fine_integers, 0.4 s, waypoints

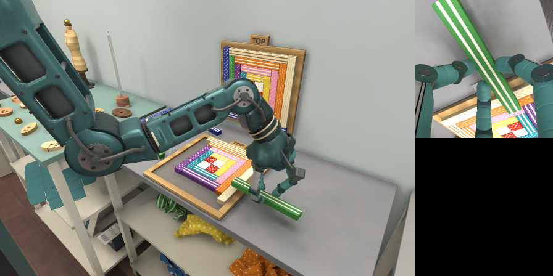R 495 -58 57, 1 0 -100, -83 55 -1, 26, tips 0 -20 151, 21 12 152, -18 10 151. Base. Camera 215 -421 472, 31 80 -52, 93 -38 -3
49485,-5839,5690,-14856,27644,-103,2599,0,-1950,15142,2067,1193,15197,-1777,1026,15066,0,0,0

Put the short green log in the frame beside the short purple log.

41149,2561,5659,-14712,27790,15,1138,0,-1134,14802,567,293,14497,-782,444,14586,72,-1,1
